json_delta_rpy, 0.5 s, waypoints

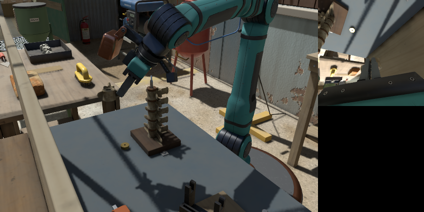R 602 138 262, 47 -35 -81, 61 80 1, 4. Camera 794 828 579, -36 -81 -46, -91 40 0

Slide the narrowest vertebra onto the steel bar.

{"arm": {"position": {"x": -58.5, "y": -23.9, "z": 40.8}, "rotation": {"roll": -0.1, "pitch": 0.6, "yaw": -36.1}, "grip": 0.00}}
